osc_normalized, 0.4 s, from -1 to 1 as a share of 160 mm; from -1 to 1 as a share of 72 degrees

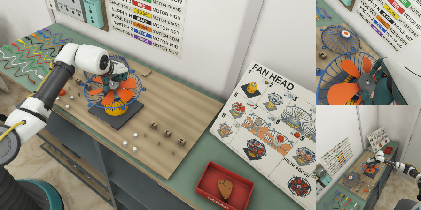R 490 -461 140, 1 5 -100, 100 6 1, 27, tips 16 18 107, 16 76 108, 6 45 63, -10 43 56, -22 42 51. Base. Camera -34 -890 731, 62 29 -72, 44 -90 1

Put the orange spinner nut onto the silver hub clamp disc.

[0.000, 0.000, 0.000, 0.000, 0.000, 0.000, 0.26, -0.007, -0.027, 0.026, -0.007, 0.031, 0.025, 0.000, -0.007, 0.038, 0.001, -0.010, 0.019, -0.002, -0.006, 0.007, 0.000, 0.000, 0.000]
